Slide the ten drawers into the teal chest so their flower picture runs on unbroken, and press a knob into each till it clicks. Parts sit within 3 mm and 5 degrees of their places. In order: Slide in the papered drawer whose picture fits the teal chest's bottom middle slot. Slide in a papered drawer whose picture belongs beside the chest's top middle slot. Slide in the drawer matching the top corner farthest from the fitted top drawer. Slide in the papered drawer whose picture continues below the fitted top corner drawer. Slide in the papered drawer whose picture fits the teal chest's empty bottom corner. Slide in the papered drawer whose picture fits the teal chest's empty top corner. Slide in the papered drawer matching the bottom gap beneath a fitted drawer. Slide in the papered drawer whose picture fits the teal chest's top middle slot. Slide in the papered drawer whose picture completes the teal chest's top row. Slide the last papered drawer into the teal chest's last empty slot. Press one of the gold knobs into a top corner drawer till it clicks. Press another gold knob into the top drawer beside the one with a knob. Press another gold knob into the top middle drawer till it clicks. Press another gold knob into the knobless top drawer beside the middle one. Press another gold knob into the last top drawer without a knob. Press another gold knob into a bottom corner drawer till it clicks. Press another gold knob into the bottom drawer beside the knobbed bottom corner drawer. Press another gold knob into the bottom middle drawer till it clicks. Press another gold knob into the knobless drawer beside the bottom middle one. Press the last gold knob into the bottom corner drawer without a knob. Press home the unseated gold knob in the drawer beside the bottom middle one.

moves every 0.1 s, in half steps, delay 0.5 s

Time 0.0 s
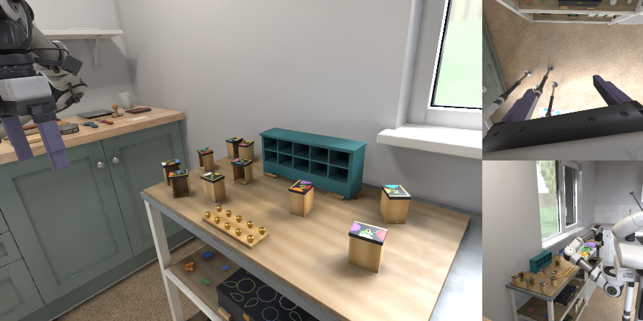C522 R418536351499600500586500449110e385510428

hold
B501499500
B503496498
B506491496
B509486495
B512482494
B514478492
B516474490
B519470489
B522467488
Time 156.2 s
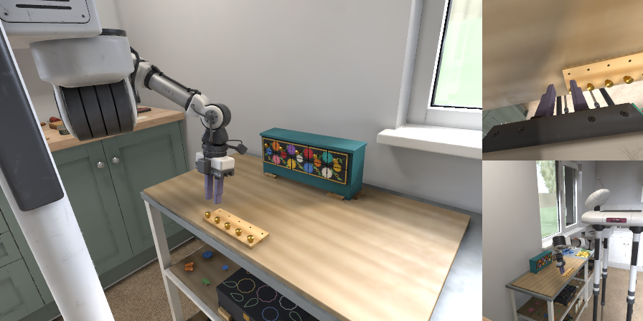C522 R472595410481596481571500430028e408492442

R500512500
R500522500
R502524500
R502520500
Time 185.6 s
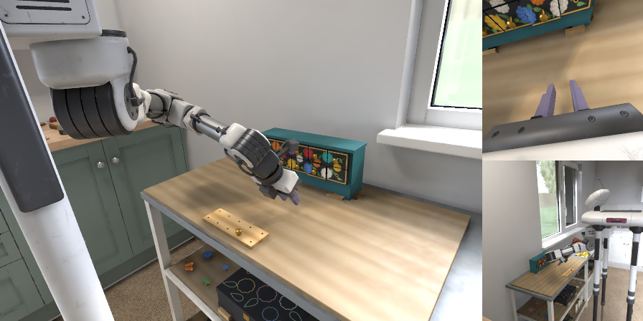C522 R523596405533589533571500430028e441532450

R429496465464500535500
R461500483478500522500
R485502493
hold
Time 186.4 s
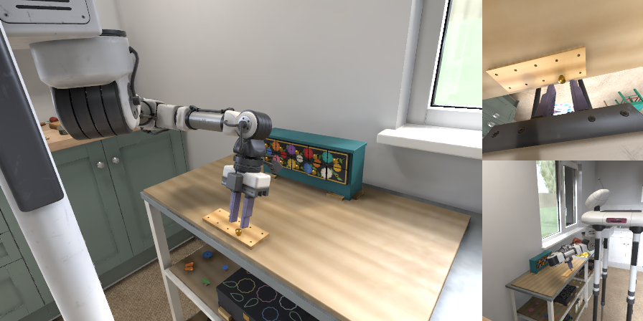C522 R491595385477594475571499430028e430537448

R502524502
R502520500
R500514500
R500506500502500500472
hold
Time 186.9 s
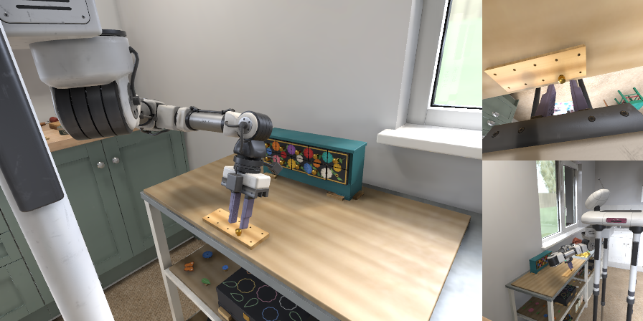C522 R491596385476594475571499430028e430538448

hold
hold
hold
hold
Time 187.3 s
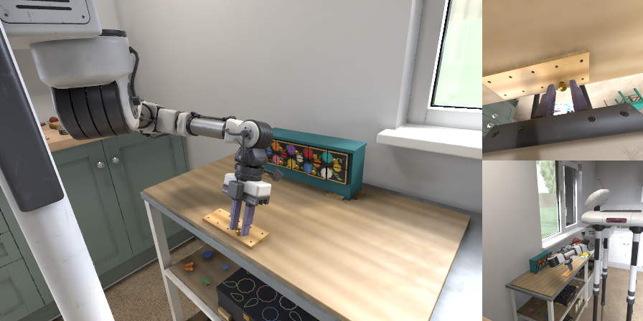C522 R492600385476594475571499430028e430540448

hold
R500490500
R500478502
R509472509506500494500
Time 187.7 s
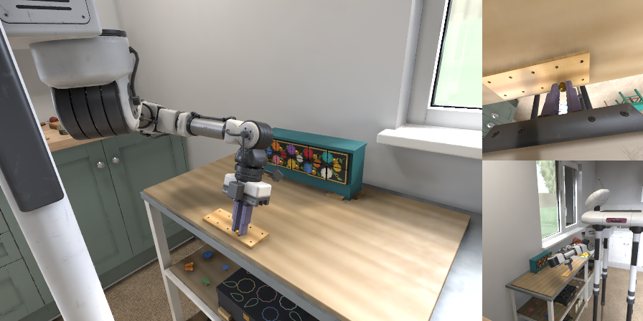C522 R492601385476594476571500430013e430540448

R524474522515500485500
R559474544530500470500e517462511
R591476562543500457500
R611480566553500450500
R619484562554500446500
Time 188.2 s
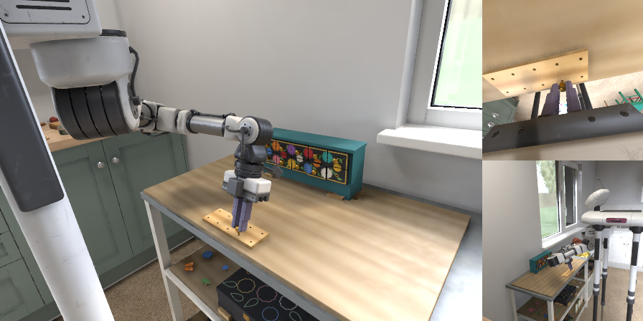C522 R492598385477594476571500430013e430539448

R620486557556500444500
R618488554556500442500e568492499
R618488552556500444500e574500497
R618488552556500444500e579508490
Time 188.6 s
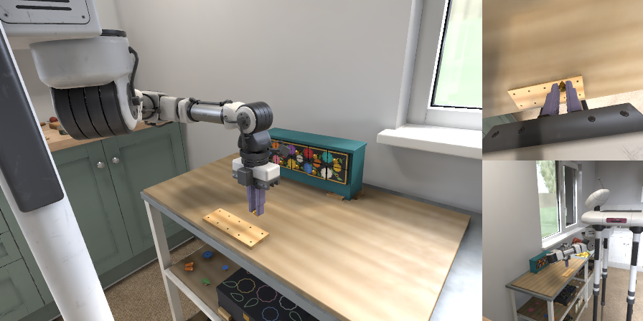C522 R506592395500600501571500430013e433532450

R614490556556500446500e575516486
R606490554552502448500e567520483
R577492542539502461500e547518487
R544494529526500474500e527512492
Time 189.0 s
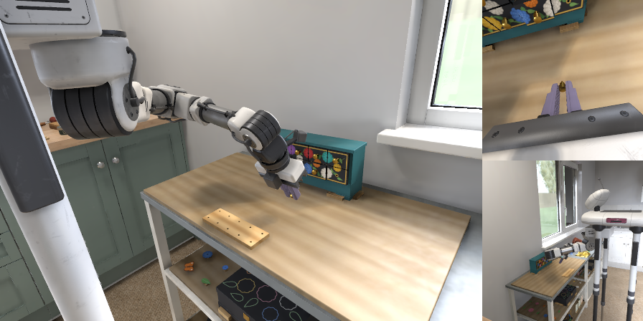C522 R531590407538584539571500430013e446529451

R517496517513500487500
R504500506
hold
hold
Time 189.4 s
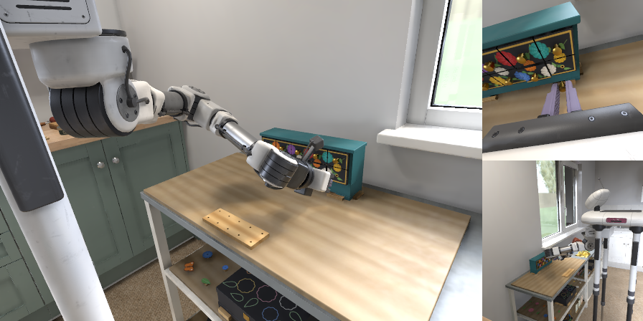C522 R556587419564541565571500429013e464533447

hold
R500500502
R502500504
R506500506
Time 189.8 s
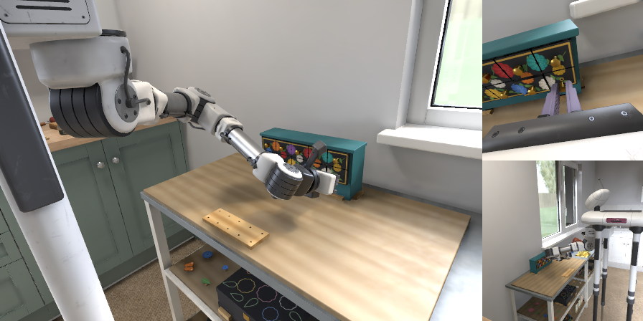C522 R558587421566534567571500429013e465533447

hold
R504500504
R504500504
R504500506
R506500506
R507500508
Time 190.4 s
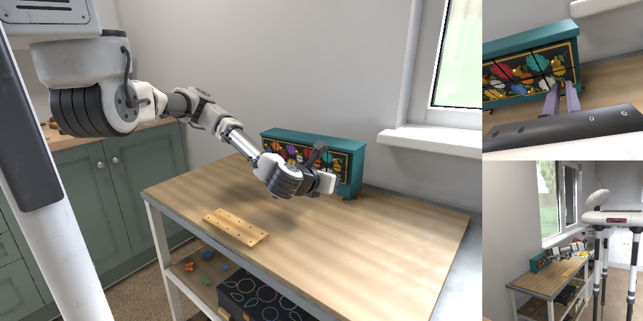C522 R559587422566534567571500430013e465533447

R507500508
R507500510500498500500
R509500509
hold
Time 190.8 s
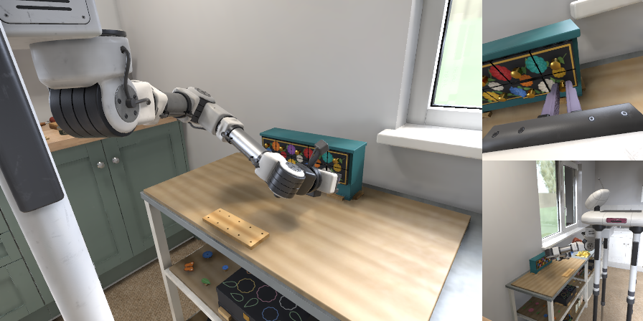C522 R559587423566534567571500430013e465533447

hold
R504500504
R500500502500500498515
Re502496500
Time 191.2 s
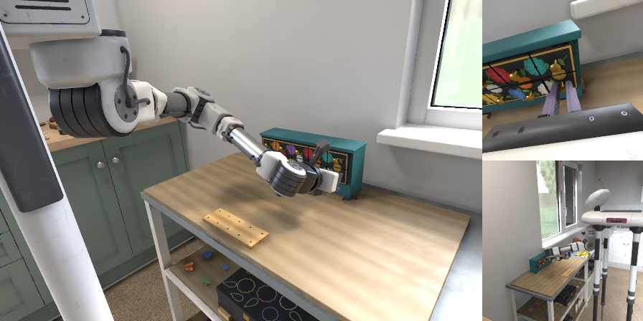C522 R560587424566534567571500430013e465533447

hold
hold
R500502500
hold
R498500496
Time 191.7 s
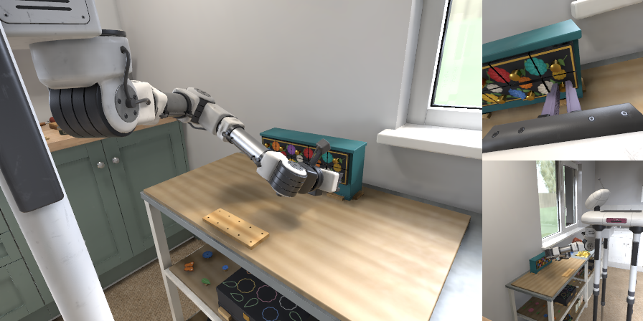C522 R560587424566534567571499430013e465533447

R487500489
R472500480
R454500479e484502503
R443500488500500500480e473494508
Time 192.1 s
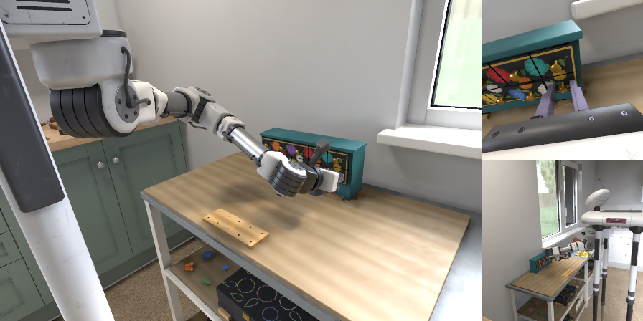C522 R560587424566534567571499430028e466533447

R445502516e455482513
R453502544e441472516
R470502552500500502500
R487500543
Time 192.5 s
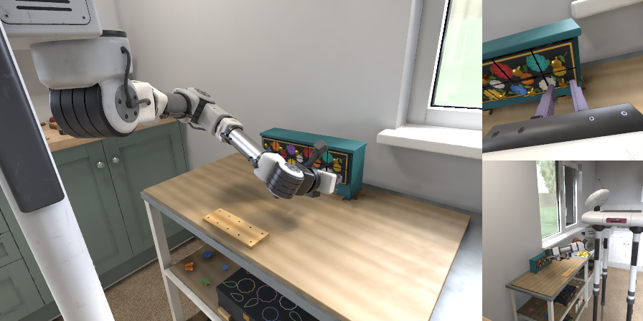C522 R556587421566534567571499430028e464534447

R498498524
hold
R500500500
hold
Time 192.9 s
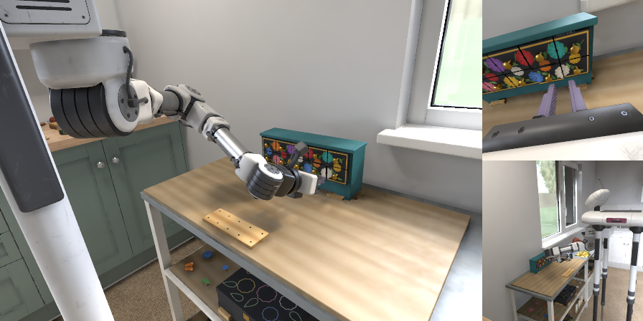C522 R546587424566534567571499430016e456531449

hold
R504500504
R507500508
R509500509
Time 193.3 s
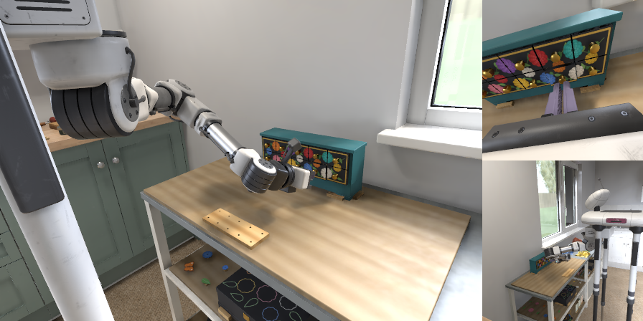C522 R545587430566535567571500430005e451527451

R509500509
R509500507
R507500508
R506500506
R506500506e506494500
R504500504
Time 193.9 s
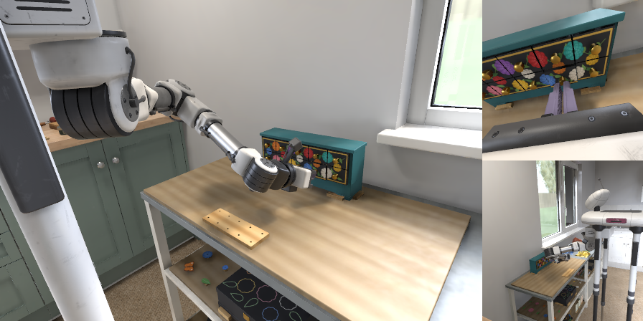C522 R546587432566535567571500430005e451527451

hold
hold
R494502494
R481502483500500500540
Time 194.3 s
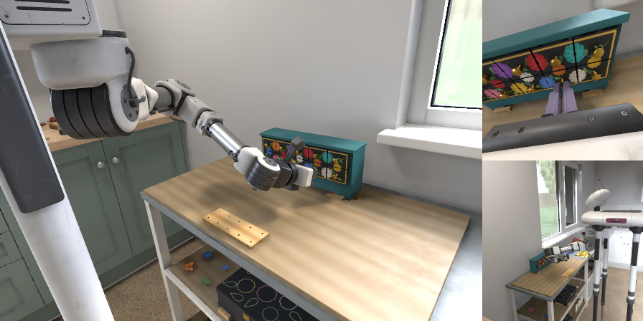C522 R547587433566535567571500430005e451527451

R459498463500500500540e492506501
R442490450502500500540e490506501
R432480451502500500540e482502501
R431474459500500500540e476494502
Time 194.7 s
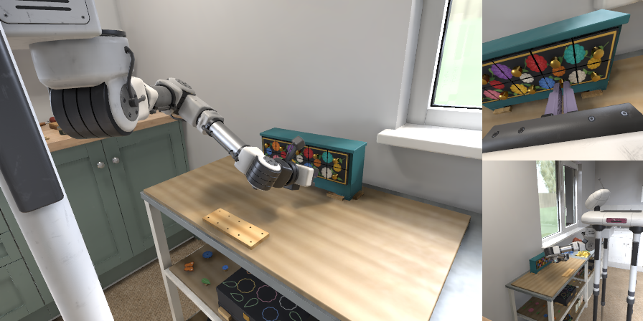C522 R547587433566534567571500430005e451527451

R446476474500498500538e478492504
R467482486e486492503
R486492497
hold
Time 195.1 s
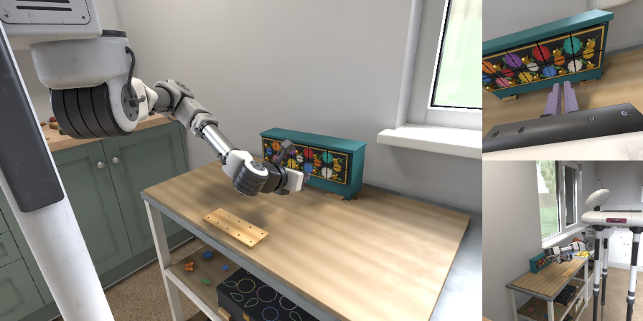C522 R538586425566534567571500429015e450528451

hold
hold
hold
hold
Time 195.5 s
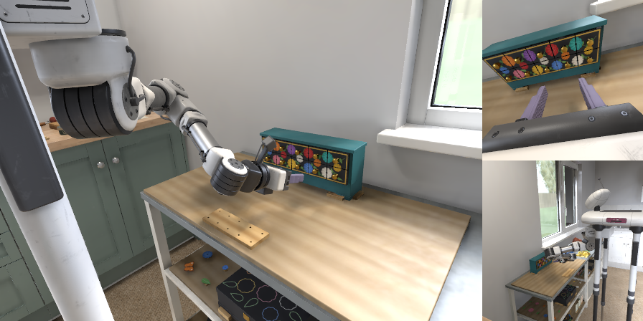C522 R528581420566534567571500430060e445526451

hold
hold
hold
hold
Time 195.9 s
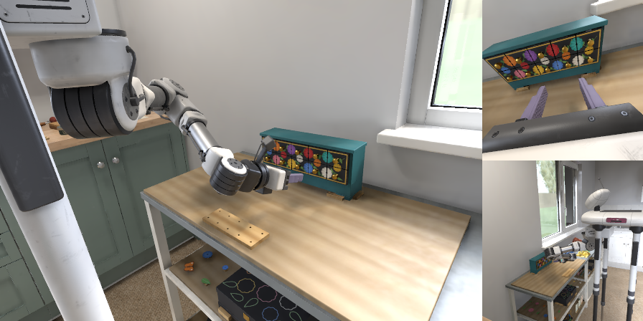C522 R528581420566534567572500430060e445526451

hold
hold
hold
hold
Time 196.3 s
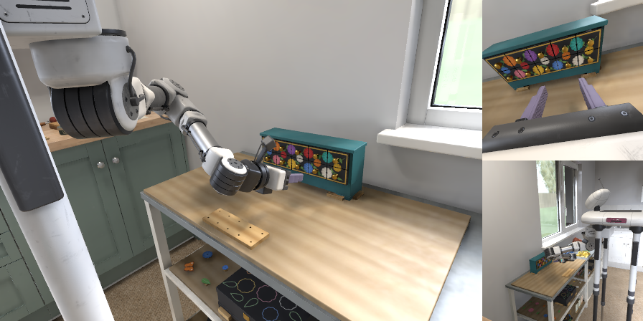C522 R528581420566534567572500430060e445526451

done
